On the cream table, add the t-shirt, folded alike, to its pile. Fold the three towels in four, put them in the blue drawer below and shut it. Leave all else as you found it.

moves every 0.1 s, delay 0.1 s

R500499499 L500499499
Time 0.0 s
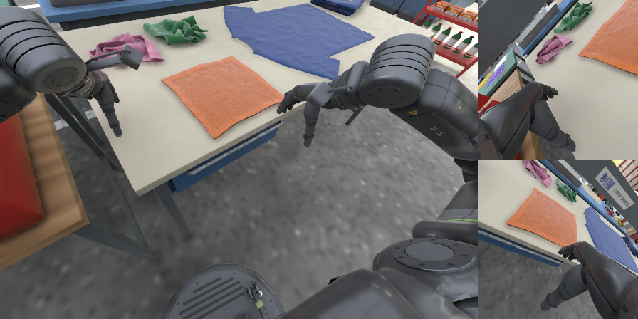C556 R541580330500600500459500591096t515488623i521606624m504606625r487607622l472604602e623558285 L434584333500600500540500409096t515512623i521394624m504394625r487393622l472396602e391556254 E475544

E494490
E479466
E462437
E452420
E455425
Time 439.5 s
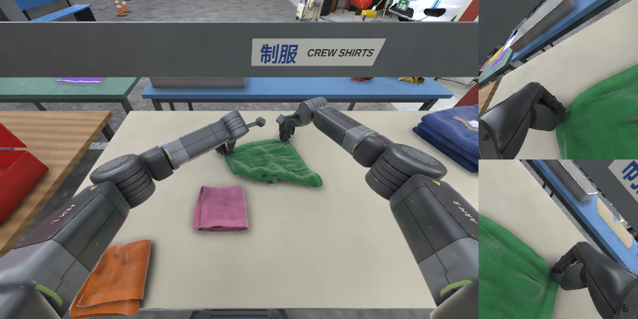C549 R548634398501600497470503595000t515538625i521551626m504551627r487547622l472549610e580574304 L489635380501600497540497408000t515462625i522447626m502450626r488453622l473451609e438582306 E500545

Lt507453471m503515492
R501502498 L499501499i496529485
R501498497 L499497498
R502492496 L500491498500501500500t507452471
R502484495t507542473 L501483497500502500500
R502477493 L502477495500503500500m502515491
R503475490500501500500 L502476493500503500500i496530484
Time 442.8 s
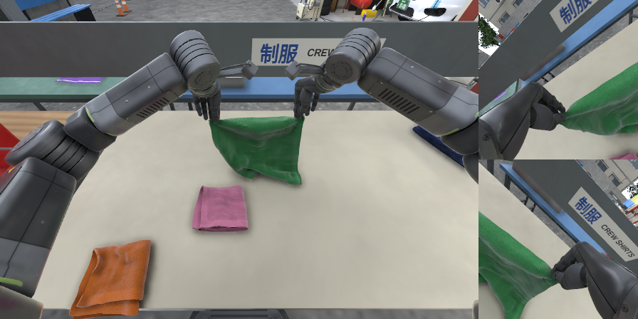C549 R543579365500600500487500599000t514543624i521547625m504551627r487547622l472549610e606550293 L481578363500600500504500400000t516462625i522447627m504450626r488453622l473451609e414560306 E500545

R481467486500503499500e489480507 L482468491500506500500
R480468486500503499500 L481468491499505500500
R480469487 L480469491499505500500
R483474490500502500500 L484474493500505500500
R488481493 L488480495
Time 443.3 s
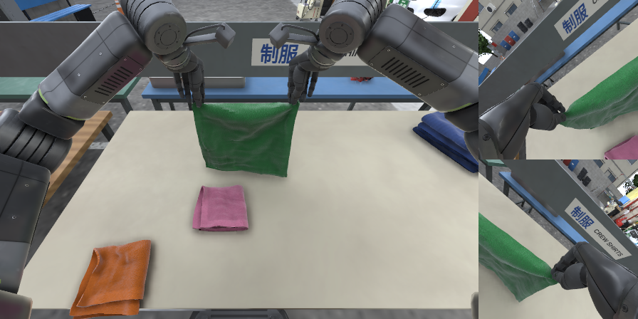C549 R535564359500600500492500600000t514543624i521547625m504551627r487547622l472549610e601543296 L472564359500600500495500400000t516462625i522447627m504451626r488453622l473451609e409554304 E500545

R493490496 L494490497500502500500
R498496498 L498496498
hold
hold
hold
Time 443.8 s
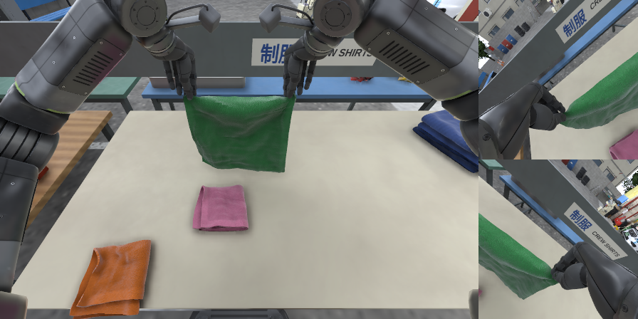C549 R531559358500600500493500600000t514543624i521547625m504551627r487547622l472549610e598540298 L469559358500600500492500400000t516462625i522447627m504451626r488453622l473451609e406552303 E500545

hold
hold
hold
hold
B500496500
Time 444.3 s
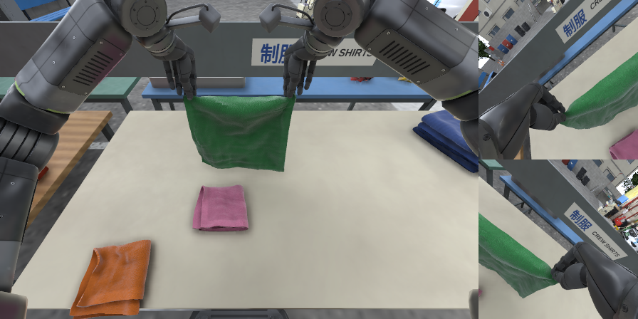C549 R531559358500600500493500600000t514543624i521547625m504551627r487547622l472549610e598540298 L469559358500600500492500400000t516462625i522447627m504451626r488453622l473451609e407552303 E500545

B500486500
B500474500
R506499499 B500462500
B500453499
B500446499
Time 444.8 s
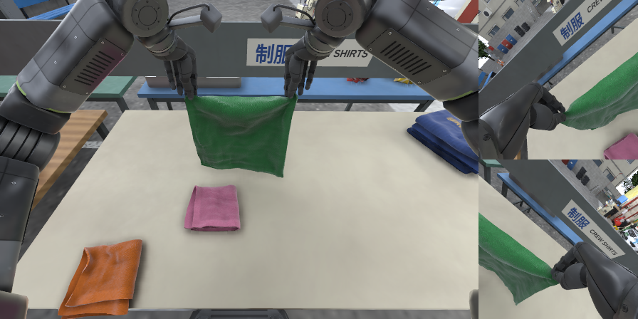C549 R532559358501600500493500600000t514543624i521547625m504551627r487547622l472549610e603540297 L470559358500600500492500400000t516462625i522447627m504451626r488453622l473451609e412552304 E500545

L500499499 B500441500
B500439500
B500438500
B500441499
B500445499
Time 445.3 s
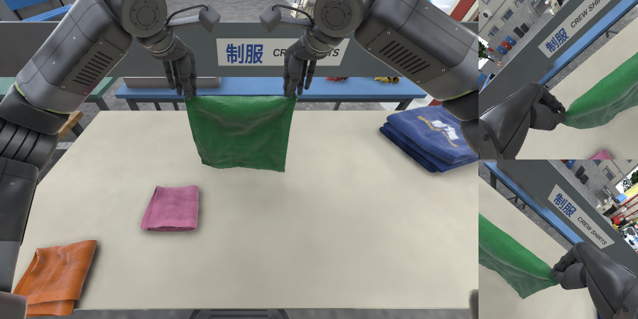C549 R531559358500600500493500600000t514543624i521547625m504551627r487547622l472549610e601540298 L469559358500600500492500400000t516462625i522447627m504451626r488453622l473451609e409552303 E500545

B500452500
B500460500
B500471500
B500482500
hold
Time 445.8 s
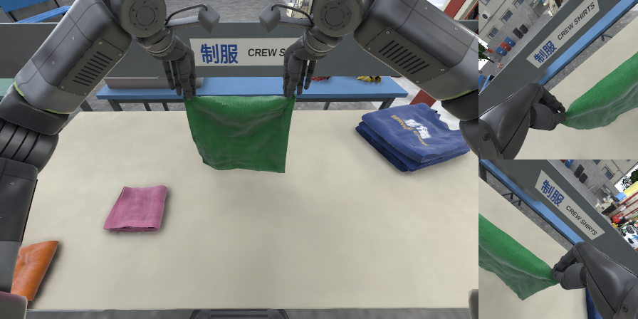C549 R531559358500600500493500600000t514543624i521547625m504551627r487547622l472549610e596540298 L468559358500600500492500400000t516462625i522447627m504451626r488453622l473451609e405552303 E500545

hold
hold
hold
hold
hold
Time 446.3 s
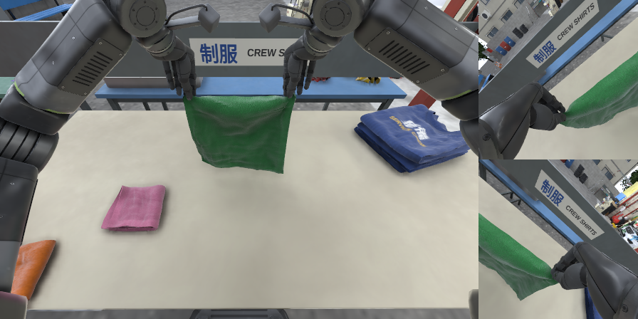C549 R531559358501600500493500600000t514543624i521547625m504551627r487547622l472549610e598540298 L469559358500600500492500400000t516462625i522447627m504451626r488453622l473451609e407552303 E500545

hold
hold
hold
hold
hold
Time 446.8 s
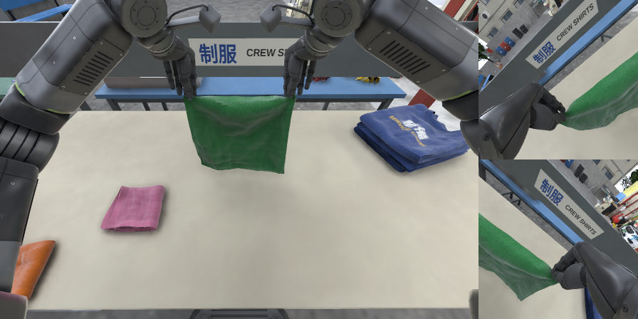C549 R531559358500600500493500600000t514543624i521547625m504551627r487547622l472549610e598540298 L469559358500600500492500400000t516462625i522447627m504451626r488453622l473451609e407552303 E500545

hold
hold
hold
hold
hold
